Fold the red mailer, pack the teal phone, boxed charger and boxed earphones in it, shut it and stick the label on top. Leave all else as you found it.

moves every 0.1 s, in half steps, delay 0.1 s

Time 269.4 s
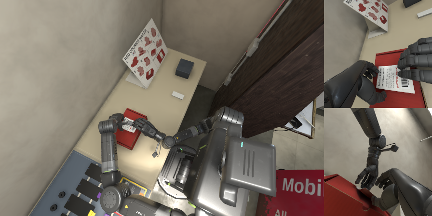C567 R461725314424546546459411522030t514524624i521569625m504568625r488569621l472571609e578738320 L438729317507598484512483402056t515487624i521414626m504418626r488420621l472417609e452679226

Rt501501500 Li500505500m499490502
Li500506500m499490502
Li500507500m499490502
Li500506500
Li500505500
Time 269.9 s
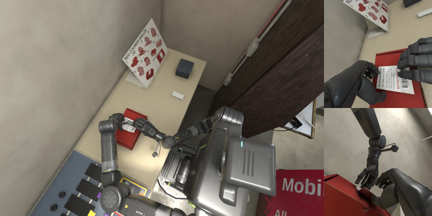C567 R461725314424546546459411522029t515525624i521569625m504568625r488569621l472571609e578738320 L438729318507598484512483402053t515487624i521418625m504419625r488420621l472417609e452679226

Li500505500m499490503
R502500498
R507500497 Li500506500
R511500494
R511500494 Li500498500
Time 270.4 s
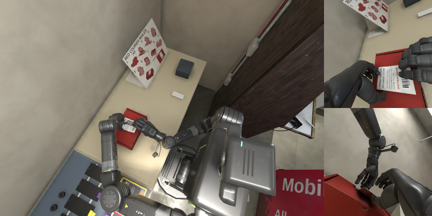C567 R462725313424546546459411522029t515525624i521569625m504568625r488569621l472571609e579738320 L438730318507598484512483402051t515487624i521423625m504419625r488420621l472417609e452679226

R509500496 Lm499491503
Li500497500
R498502500t500499500 Li500498500
hold
hold
